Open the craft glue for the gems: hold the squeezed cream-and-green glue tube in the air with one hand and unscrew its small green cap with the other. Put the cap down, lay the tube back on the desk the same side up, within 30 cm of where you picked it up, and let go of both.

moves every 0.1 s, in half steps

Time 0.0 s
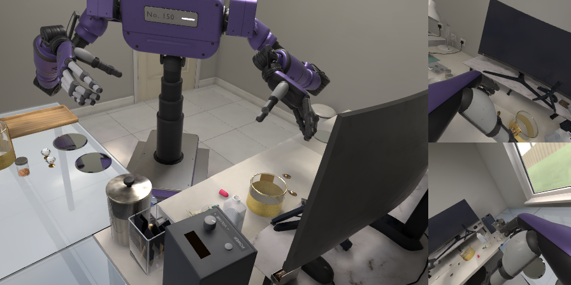C532 R410627541590542488488498401168t526482716i537682718m507683719r478684713l451681680e298684656 L585644521476558422403490522168t526518716i537318718m507317719r478316713l451319680e653644658

R500498502 L500498502
hold
Li501500500m501500500r500518502l500504502
Li503500500m502500500r501572489l503539511
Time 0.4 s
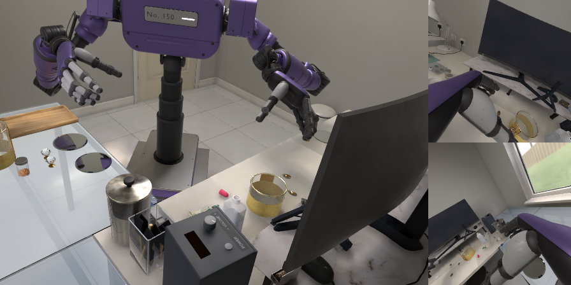C532 R410627540590542488488498401168t526482716i537682718m507683719r478684713l451681680e298684656 L585644521476558422403490522168t526518716i538318718m508317719r478331714l451324682e653645658

Li504500500m503500500r503602448l510593492
Lm503500500r504582408l513603443
Lr503534422l508561421
Lr501505462l502514442
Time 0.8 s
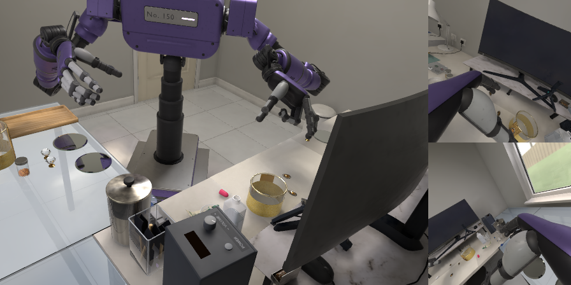C532 R410627540590542488488498401168t526482716i537682718m507683719r478684713l451681680e298684656 L585644521476558422403490522168t526519716i541318718m511317719r482430620l463434619e653645658

Ll500499479
Lr501500497l502500496
Ll501500497
Ri501500500m501500500r500482502l500496502
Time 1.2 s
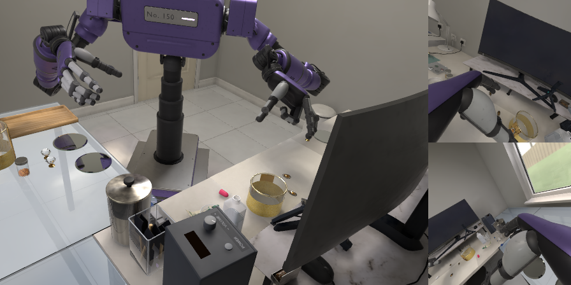C532 R410627540590542488487498401168t526482716i537682718m507683719r478683713l451681680e298684656 L585644521476558422403490522168t526519716i541318718m511317719r483430616l463433607e653645658

Ri503500500m502500500r501428488l503461511
Ri504500500m503500500r503398448l510407492 Ll501499498
Rm503500500r504418408l513397443
Rr503466423l508439421 Ll500499498
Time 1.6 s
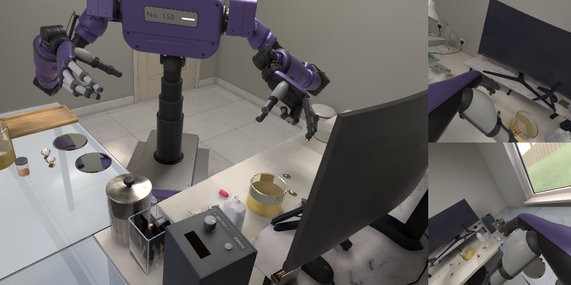C532 R410627540590542488488498401168t526481716i541682718m510683719r481575655l461581666e298684656 L585644521476558422403490522168t526519716i541318718m511317719r483430615l463432605e653645658

Rr501495462l502486442
Rl500501479
Rt500501500i501498501m500499500r501500497l501502491 Lt500499500i501502501m500501500
Rt500509502i500488501m500491500 L500500502500502500500t500491502i500512501m500509500
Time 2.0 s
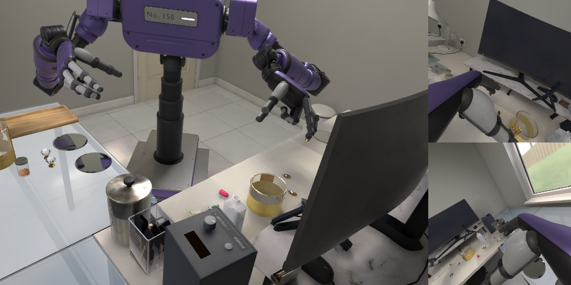C532 R410627540590542488487498401168t526482716i542681719m511682719r483570616l463568606e298684656 L585644521476558422403490522168t526518716i542319719m511318719r483430615l463432604e653645658

Rt500514502i500486501m500488500 L498500500500504498500t500486502i500514501m500512500
Rt500513501i500489500m500488500 L493502495501508496500t500487501i500511500m500512500
Rt500508500i500490499m500488500 L488504490501512492500t500492500i500510499m500512500
Ri500489500m500488500 L482504485503516490500i500511500m500512500
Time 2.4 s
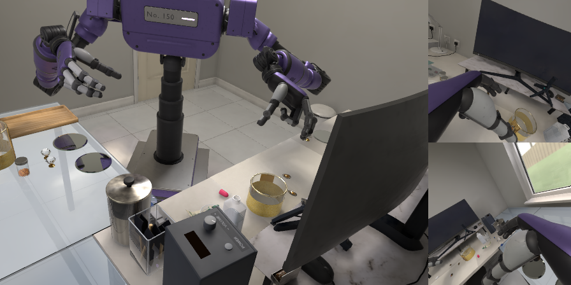C532 R410627540590542488487498401138t526499721i541662719m511665719r483570616l463568604e298684656 L582645518473560425405494529138t527501721i541338719m511335719r483430615l463432604e654643659

Ri500489500m500488500 L477504479502520488500i500511500m500512500
Rt500503498i500488500m500488500 L472506474504524485500t500496498i500512500m500512500
Rt500510500i500489500m500488500 L467508470504526485500t500490500i500511500m500512500
Rt500512500i500489500m500488500 L465508469504528485500t500488500i500511500m500512500e496494474
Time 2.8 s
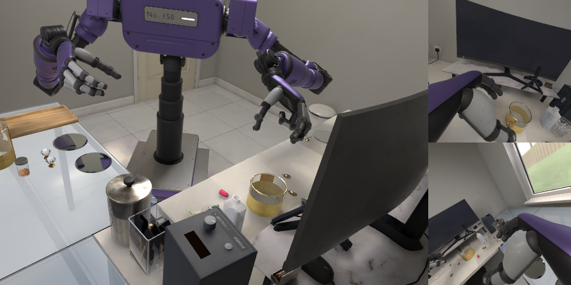C532 R410627540590542488487498401117t526505718i541647720m511649719r483570616l463568604e298684656 L575648512468567433411504546116t527495718i541353719m511351719r483430615l463432604e654641655

Rt500511500i500488500m500488500 L465508469504530485500t500489500i500512500m500512500
Rt500511500i500488500m500488500 L465506469502530484500t500489500i500512500m500512500
Rt500511500i500488500m500488500 L465508469502530484500t500489500i500512500m500512500
Rt500511500i500488500m500488500 L463508469502530486500t500489500i500512500m500512500
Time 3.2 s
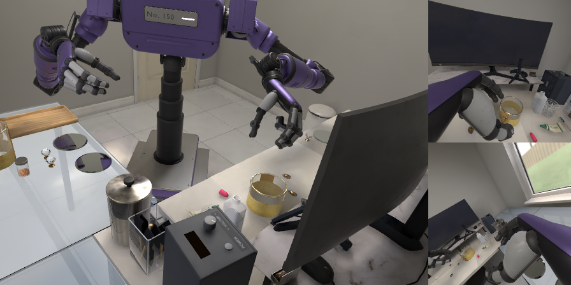C532 R410627540590542488487498401086t526519718i541631720m511633719r483570616l463568604e298684656 L567651505464574444425513565086t527481718i541369720m511367719r483430615l463432604e654638651

Rt500511500i500488500m500488500 L463506469502528486500t500489500i500512500m500512500
Rt500511500i500488500m500488500 L463506469502528486500t500489500i500512500m500512500
Rt500511500i500488500m500488500 L461506469502528486500t500489500i500512500m500512500
Rt500511500i500487500m500488500 L461506467500528486500t500489500i500513500m500512500
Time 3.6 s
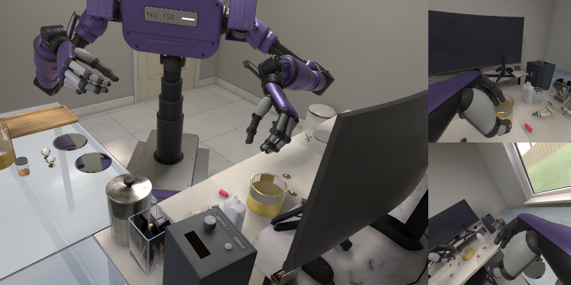C532 R410627540590542488487498401056t526533718i541615720m511617719r483570616l463568604e298684656 L558654498463582456444518581056t527466718i541385720m511383719r483430615l463432604e652637643

Rt500512500i500494500m500488500 L463506467500528486500t500488500i500506500m500512500
Rt500512500i500494500m500495500 L461508467500528486500t500488500i500506500m500505500
Rt500512500m500496500 L461508467500528486500t500488500m500504500e472504447
Rt500513500 L461506467500528486500t500487500
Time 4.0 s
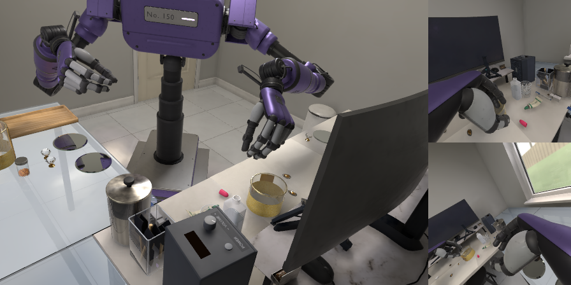C532 R410627540590542488487498401033t527549718i541607720m511608720r483570616l463568604e298684656 L550657491465588468466520592032t527451718i541393720m511392719r483430615l463432604e648636634

Rt500502499 L461506467500528486500t500497499i500502499m500503499
Rt500506498i500496498m500496498r499501498l500500498 L459506468502526486500t500492497i500505498m500505498r499499497l501499497
Rt500504500i500500499m501500500r499500500l501500500 L459508468502526486500t500498500i500501500m500501500r499500500l501500500
Rt500505499i500499499m500498499r500500499l500500499 L459508468500526484500t500492499i500502500m500502500r500500498l501500498
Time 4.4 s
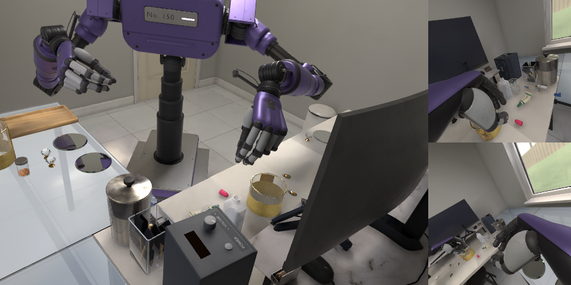C532 R409627540590542487487498401023t527556717i541605718m511605719r482570615l463568604e298684656 L541660484471593479490519598022t527444717i541396719m511396719r482430614l463432603e641635622

Rt500509498i499497500m500496499r500501496l501501496 L459508468500526484500t501488498i499504499m500504499r500500495l501499496
R501498504t501513496i499493498m499494497r500500495 L459506468500526486500t499500501i500498501m500498501r500500502l500500501
Rt501509498i499495499m500496498r500500495l501501496 L457508468500528486500i501496501r500500504
Rt499494503i501505502m500505502r500500505l500499504 L457508468500528486500r500500504
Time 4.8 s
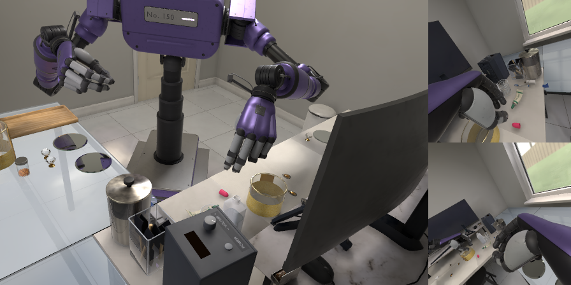C532 R410627541590542488487498401007t528567714i540599717m511600716r483570610l463570599e298684656 L533664477480597489515514598021t526442718i542394720m511394720r483430615l462432604e633633610

Rt499491503i501505502m500505502r500500505l500499504 L457508468500526484500
Rt499492502i501506501m500505502 L457508468500526484500m500499500
Rt500497501r500500501l501500501 L455508468500526486500
Rr500500501 L457508468498526486500
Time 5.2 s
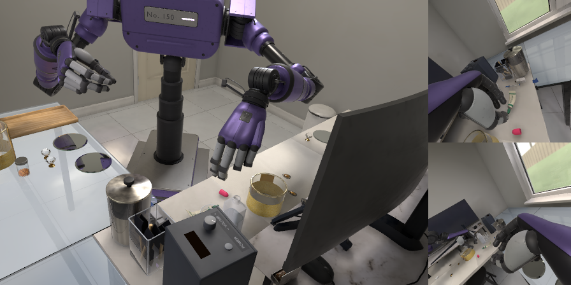C532 R410627541590542488487498401023t526557717i541606719m511606719r483570615l463568604e298684656 L525666471489599495535508593023t526443718i542394719m511393720r483430615l462432604e621629597

L457510470498526484500
L455510470500526484500e429482444
L455510468500526484500
L455508468500526484500
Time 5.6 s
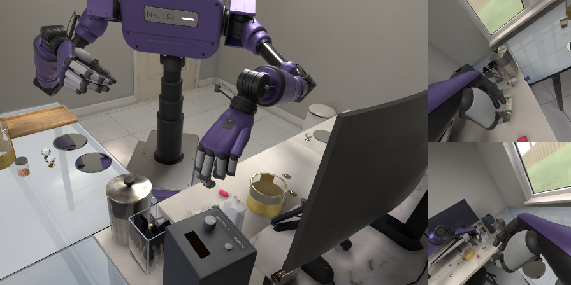C532 R410627541590542488487498401023t526557718i541607719m511606719r483570615l463568604e298684656 L516670463504600501557497582023t526443718i542394719m511393720r483430615l462432604e608624585

L456510472500526484500
L455510470498526484500
L456510472498526484500
L454510472500526484500
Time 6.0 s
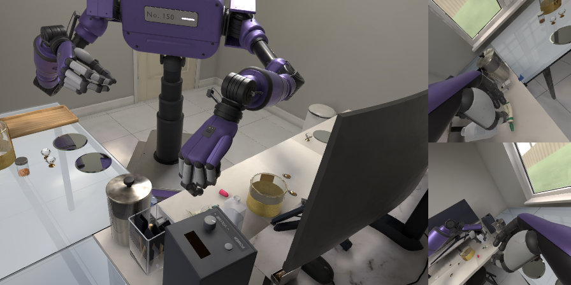C532 R410627541590542488487498401023t526557718i541607719m511606719r483570615l463568604e298684656 L507673456516599502573486567023t526443718i542394719m511393720r483430615l462432604e590618574

L453510470499526482500
L456510474498526484500
L460508477496524486500
L469506482496520488500
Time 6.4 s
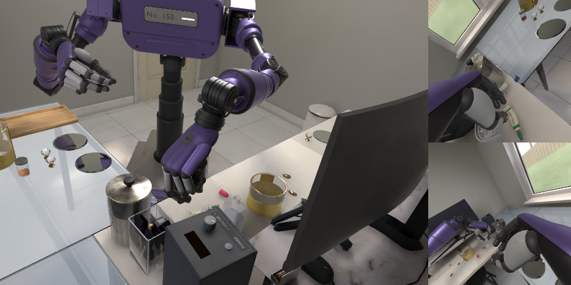C532 R410627541590542488487498401023t526557718i541607719m511606719r483570615l463568604e298684656 L499676449528596501582475551023t526443718i542394719m511393720r483430615l462432604e570611567

L474506486497516490500
L478504491495512493500
L486500498495506495500
L494496501495504497500
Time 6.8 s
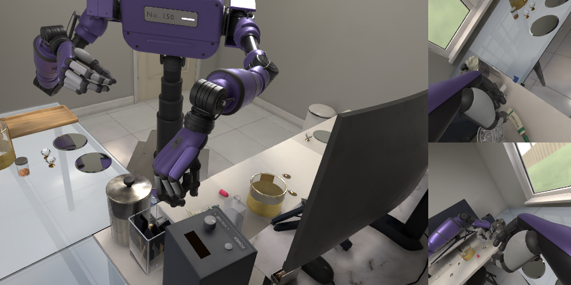C532 R410627541590542488487498401023t526557718i541607719m511606719r483570615l463568604e298684656 L496677447533594499585470544023t526443718i542394719m511393720r483430615l462432604e558607564

L498496502
hold
hold
hold
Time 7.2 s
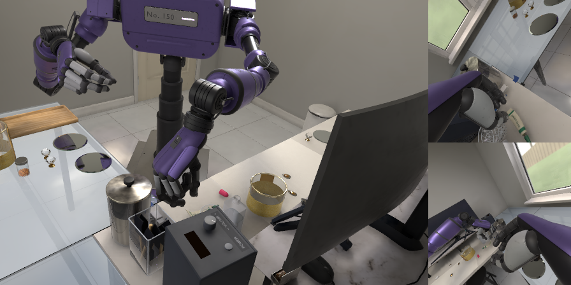C532 R410627541590542488487498401023t526557718i541607719m511606719r483570615l463568604e298684657 L496677446534594497585471544023t526443718i542394719m511393720r483430615l462432604e559607564

hold
hold
R499496504 L499494504
hold
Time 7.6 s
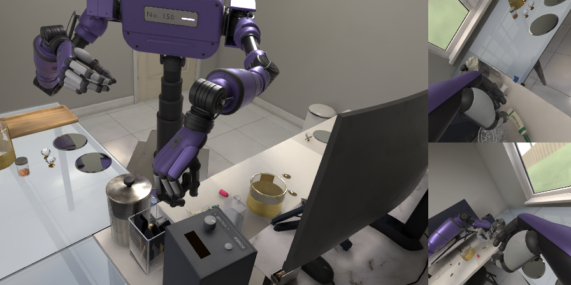C532 R409626541590542488487498401023t526557718i541607719m511606719r483570615l463568604e298684657 L495677446534594497585471544023t526443718i542394719m511393720r483430615l462432604e559607564

L499494506
hold
hold
L502506502
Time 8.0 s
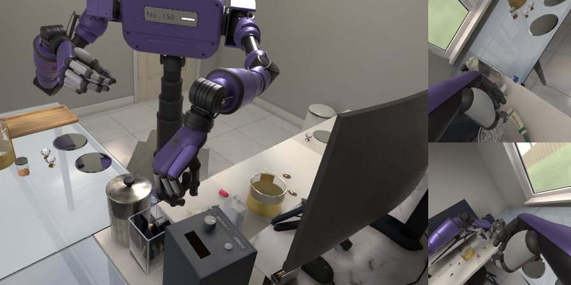C532 R409626541590542488487498401023t526557718i541607719m511606719r483570615l463568604e298684657 L496677447534594497585471544023t526443718i542394719m511393720r483430615l462432604e559607565

L502516502
L506530501
L510540499
L512544500
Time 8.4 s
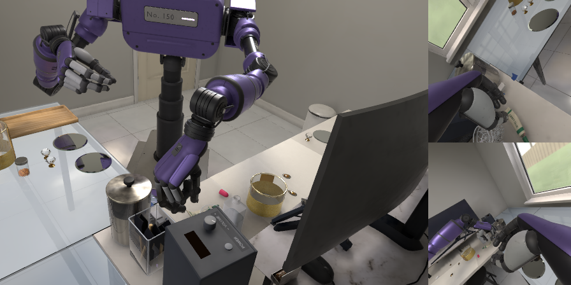C532 R409626541590542488487498401023t526557718i541607719m511606719r483570615l463568604e298684657 L497685446534594498585471544023t526443718i542394719m511393720r483430615l462432604e558610565

L512540502
L512528502
L511520504
L511514506
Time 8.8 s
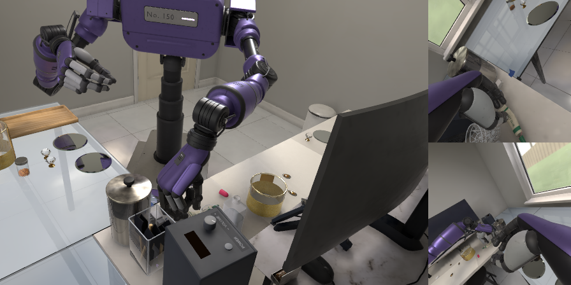C532 R409626541590542488487498401023t526557718i541607719m511606719r483570615l463568604e298684657 L499691445534594498585471544023t526443718i542394719m511393720r483430615l462432604e559614566

L511510506e476498500
L509504505
L503500504
L501498504
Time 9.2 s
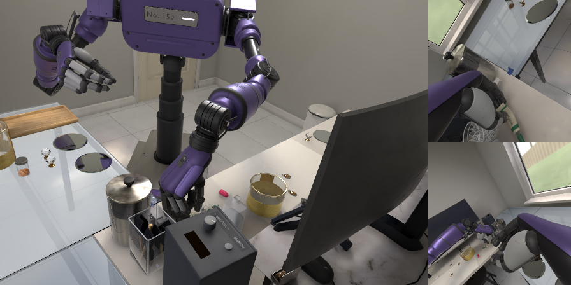C532 R409626541590542488487498401023t526557718i541607719m511606719r483570615l463568604e298684657 L501693446534594497585471544023t526443718i542394719m511393720r483430615l462432604e561615566

hold
hold
hold
Lt500495500i500505500m500505500
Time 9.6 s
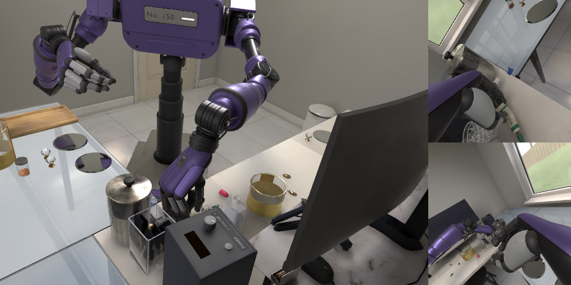C532 R409626541590542488487498401023t526557718i541607719m511606719r483570615l463568604e298684657 L501693446534594497585471544023t526443718i542394719m511393720r483430615l462432604e561615566

Lt500494500m500506500
Lt500494500i500506500m500506500
Lt500495500i500506500m500506500
Lt500495500i500506500m500506500
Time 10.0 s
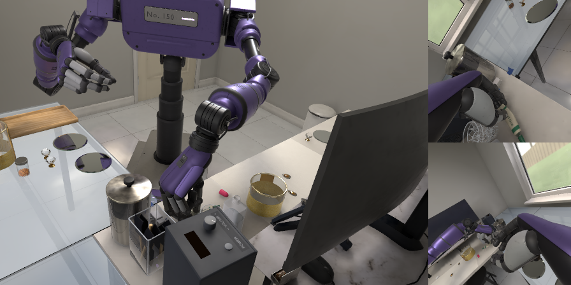C532 R409626541590542488487498401023t526557718i541607719m511606719r483570615l463568604e298684657 L501693446534594497585471544009t526436718i542401720m511401720r483430615l462432604e561615566

Lt500495500i499506500m500506500
Lt500495500i499506500m500506500
Lt501496498i499503499m500502498
Lt501487495i499505497m500505496r500499496l501499496
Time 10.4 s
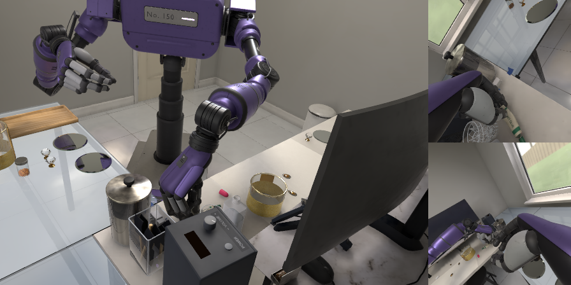C532 R409626541590542488487498401023t526557718i541607719m511606719r483570615l463568604e298684657 L501693446534594497585471544001t526433718i541406720m511406719r483430615l463432604e561615566

Lt502479492i498508496m499508495r500500495
Lt502478492i498509496m499510495r500500495l501499495
Lr500500495l501499496
Lr500499495l501499496
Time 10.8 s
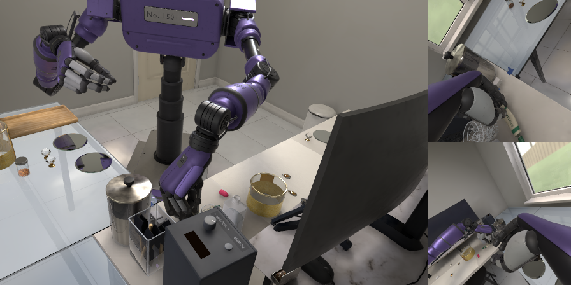C532 R409626541590542488487498401023t526557718i541607719m511606719r483570615l463568604e298684657 L501693446534594498585471544000t526431717i541406719m511406719r483429608l463430598e561615566

Li498509497r500499495l501499496
Lr500499495l500499496
L501496504r499499495l500499496
R498496502496500503500 L501490506r499499495l500499496
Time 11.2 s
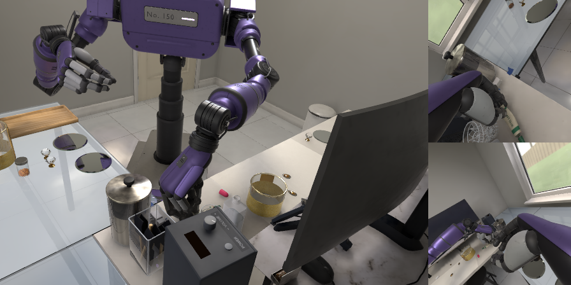C532 R409626541590542488487498401023t526557718i541607719m511606719r483570615l463568604e298684657 L501693446534594498585471544000t526431717i541406719m511406719r483428602l462428592e561615566

R494492503493498505500 L501484510
R490488503487496506500 L500472514r500498497l500499497
R486484504481496509500 L501462518
R484482502476496514500 L499450522500500502500r499497499l500499499
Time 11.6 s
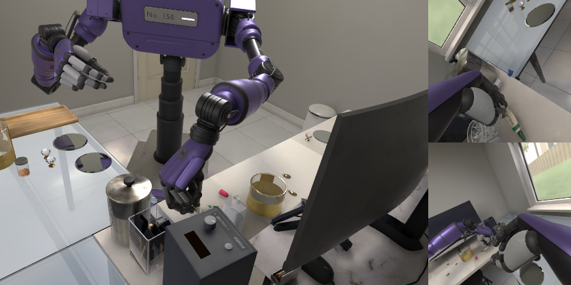C532 R407624541588546485491485402023t526557718i541607719m511606719r483570615l463568604e296683658 L501687449534594496585471544000t526431717i541407719m511407718r483427598l462427589e566614567

R480478503472494516500 L498442529502498502500
R478476503468494517500 L493436533507490503500
R476476503466494517500 L484432541511484504500e476468489
R476476503468494517500 L473428548515476504500e472464490
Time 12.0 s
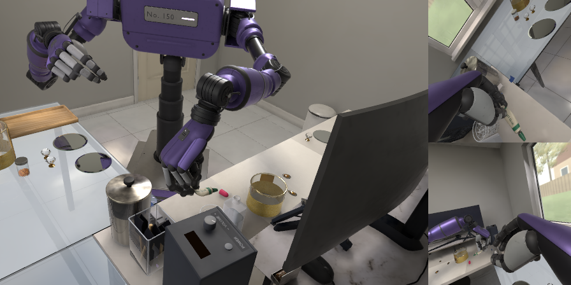C532 R402620540581554477501461408023t526557718i541607719m511606719r483570615l463568604e289678660 L499673457531595502581473551000t526431717i541407719m511407718r482425598l461427589e573611567

R476476503468494517500 L466424556517468506500
R476478503468494517500 L458424561519460507500
R476480503468494517500 L453424565522456509500m500508497r500499499
R476480503468494515500 L451424568524454509500
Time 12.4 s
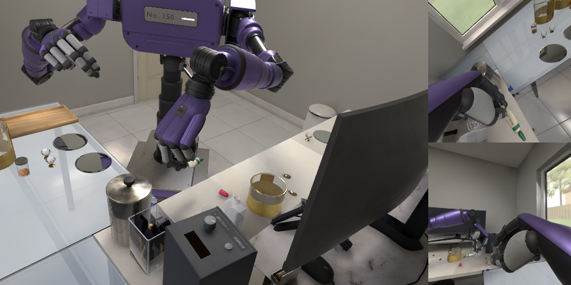C532 R397616540574559468511442419023t526557718i541607719m511606719r483570615l463568604e282673664 L490659470522596519567471569000t526431717i541407719m511407718r482425598l461427589e574607567

R476482503468494515500 L451426568525454506500
R476488503468492517500e486488512 L449428566525456506500
R476492503468492517500 L444434561525456508500
R476494501468494517500 L435446552527458508500
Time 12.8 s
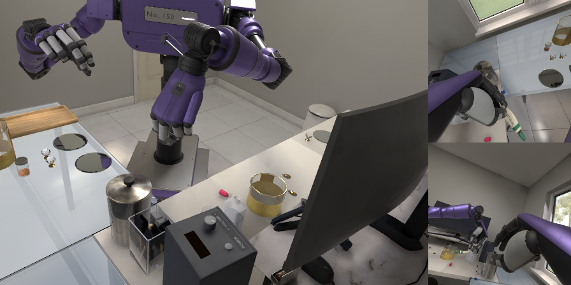C532 R391613539567559456527425440023t526557718i541607719m511606719r483570615l463568604e277669670 L476642486501592540538463585000t526431717i541407719m511407718r482425598l461427589e572604566

R476496503470494517500 L427460541529458508500e427476484
R476496501470494517500 L416474531529460508500e425468485
R476498501470492516500 L410480521530460510500e419468486
R476498503470492517500 L405486516528458512500e417482488
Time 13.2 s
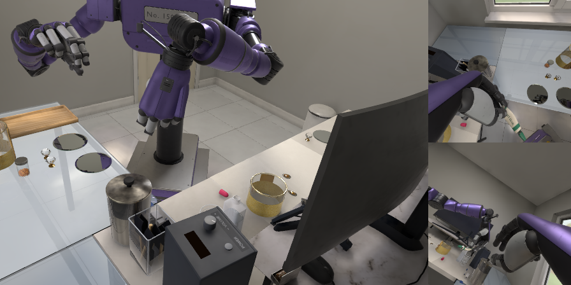C532 R385612539561556444541417462023t526557718i541607719m511606719r483570615l463568604e273667675 L456636493479580556514446583000t526431717i541407719m511407718r482425598l461427589e561599564

R476498503470492516500 L403490514526458512500
R482500501472492516500 L403494516526460512500
R485500496474492516500 L403494516526458512500
R495508491480494513500 L408496518524460511500
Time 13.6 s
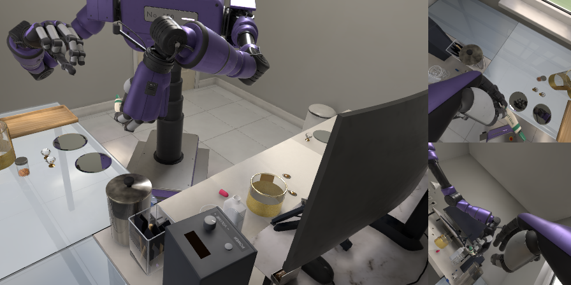C532 R381612538558550435552417482023t526557718i541607719m511606719r483570615l463568604e278672676 L436634495456566560496431573000t526431717i541407719m511407718r482425598l461427589e547600563

R502512486485496510500 L412496519522462511500
R513516478491496507500 L424494517520468511500e450512503
R520518473495498505500 L441496513515474508500
R525520474 L461496508511482506500
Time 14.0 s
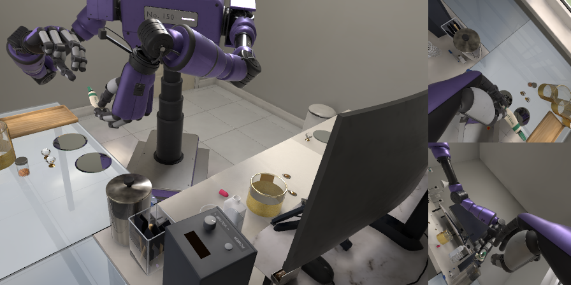C532 R383615532557548433558419492023t526557718i541607719m511606719r483570615l463568604e283676671 L418633498437554556484421558000t526431717i541407719m511407718r482425598l461427589e540604563

R521516479 L475496508507490505500
R514510486 L489496506
R509506495
R504502499 L502496502500500500500
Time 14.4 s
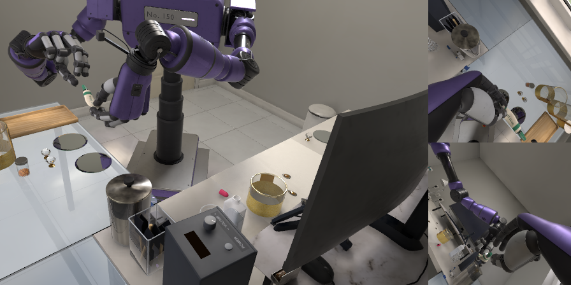C532 R387618528556548433558419491023t526557718i541607719m511606719r483570615l463568604e285677668 L414633499433551554483418555000t526431717i541407719m511407718r482425598l461427589e538606564

hold
hold
hold
hold
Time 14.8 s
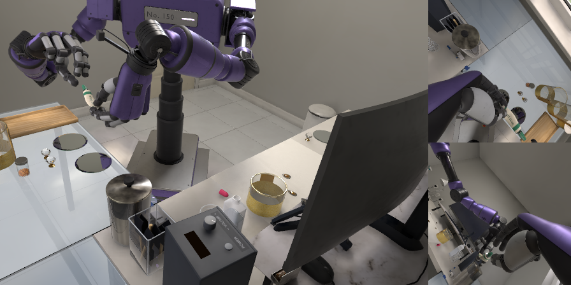C532 R387619528556548432558419491023t526557718i541607719m511606719r483570615l463568604e285677668 L414633499433551554482418555000t526431717i541407719m511407718r482425598l461427589e538605564

hold
L501498504
hold
hold
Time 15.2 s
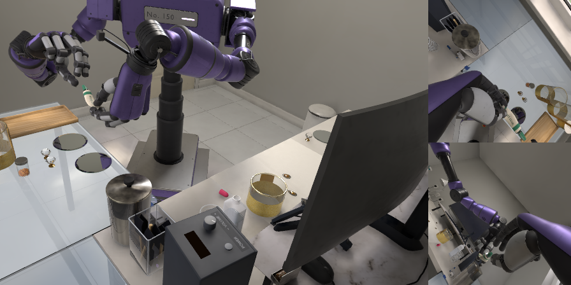C532 R387619528556548432558419491023t526557718i541607719m511606719r483570615l463568604e285677668 L414633499433551554482418555000t526431717i541407719m511407718r482425598l461427589e539605564

L501498504
hold
hold
R504502499498500500500 Lt503477492i498509496
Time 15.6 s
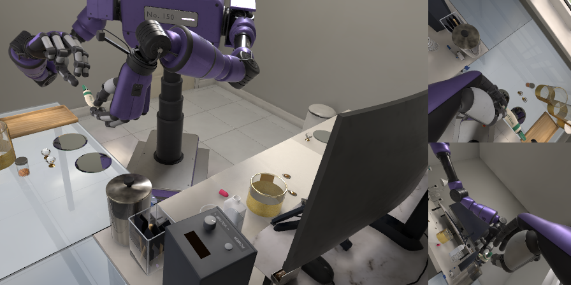C532 R387619528556547432558419491023t526557718i541607719m511606719r483570615l463568604e285677668 L414633499433551554482418555000t526431717i541407719m511407718r482425598l461427589e539606564

R510506497496500499500
R517512489
R522518485495502497500
R520516485
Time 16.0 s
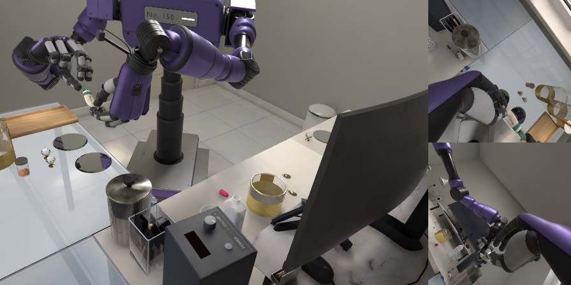C532 R390621525557545431557418493023t526557718i541607719m511606719r483570615l463568604e290681667 L414633499433551554482418555000t526431717i542407718m511407718r482425598l461427589e539606564

R518512487
R514506488
R510508488
R507506491
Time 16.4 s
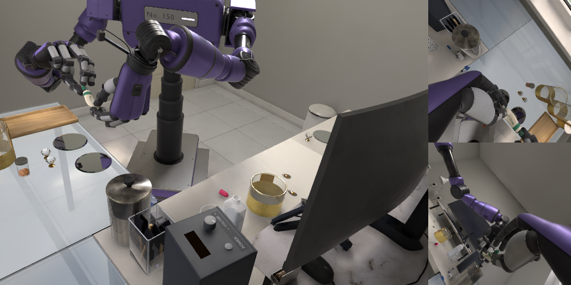C532 R394624521557545431556418493023t526557718i541607719m511606719r483570615l463568604e293683664 L414633499433551554482418555000t526431717i542407718m511407718r482425598l461427589e539606564

R505502495
hold
hold
hold
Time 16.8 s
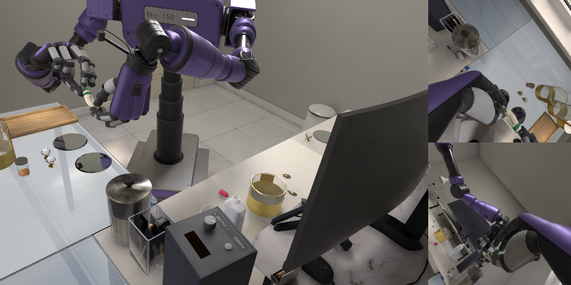C532 R394625520557544431556418493023t526557718i541607719m511606719r483570615l463568604e294683663 L414633499433551554483418555000t526431717i542407718m511407718r482425598l461427589e539606564

hold
Rt500505500i500497500m500497500
Rt500506500i500496500m500496500
Rt500506500i500496500m500496500
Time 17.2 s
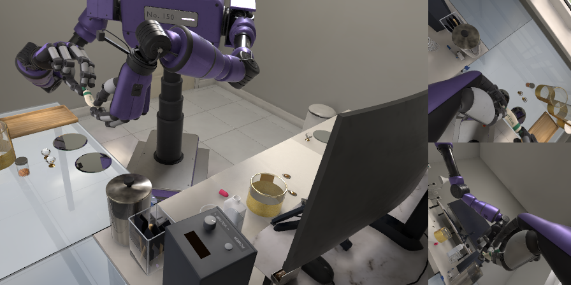C532 R394625520557544431556418493015t527562718i541604719m511603719r483570615l463568604e294683663 L414633499433551554482418555000t526431717i542407718m511407718r482425598l461427589e539606564

Rt500505500i500496500m500496500
Rt500505500i500496500m500496500
Rt500505500i500496500m500496500
Rt500499499i500496500m500496500
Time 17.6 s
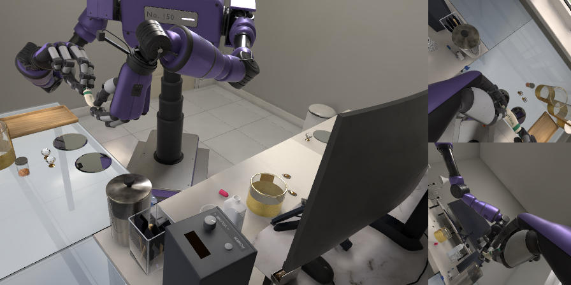C532 R394625520557544431556418493006t527567718i541599719m511599719r483570615l463568604e294683663 L414633499433551554483418555000t526431717i542407718m511407719r482425598l461427589e539606564

Ri500496500m500495500
Ri500495500m501500500
Rt500499500i500495500m500502500
Ri499500500m500499500 Li498509497m499509496
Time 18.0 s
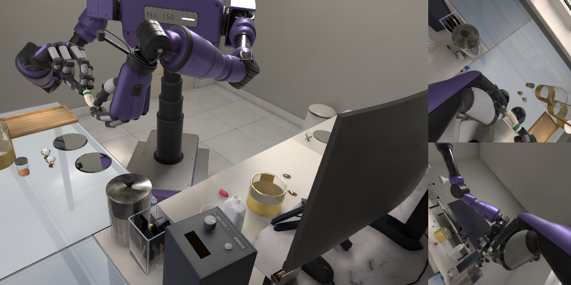C532 R394625520557544431556418493006t527564717i542593720m511597719r483570615l463568604e294683663 L414633499433551554483418555000t526431717i542407718m511407719r482425598l461427589e539606564

Rt500506499i499499499m500495499r500500498l500500498
Rt501511497i499497498m500493498r500500495l501500495
Rt500508498i500497499m500496498r500500495l501501495
Rt500508498i499496499m499495498r500500495l501501496
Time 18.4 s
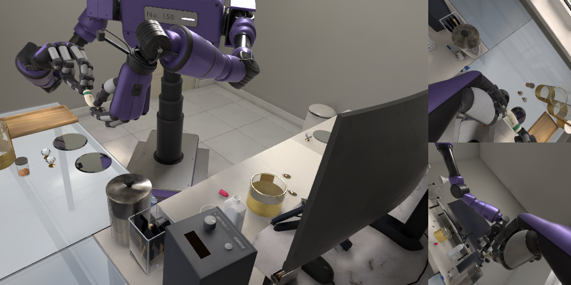C532 R394625520557544431556418493002t527566717i541593719m511595719r483570610l463569599e294683663 L414633499433551554483418555000t526431717i542407719m511407719r482425598l461427589e539606564

Rt500510497m499494497r500501495l501501496
Rt501511496i499496498r500501495l501501496
Rt501512496i499495498m500493497r499501495l501501496
Rr499501495l500501496
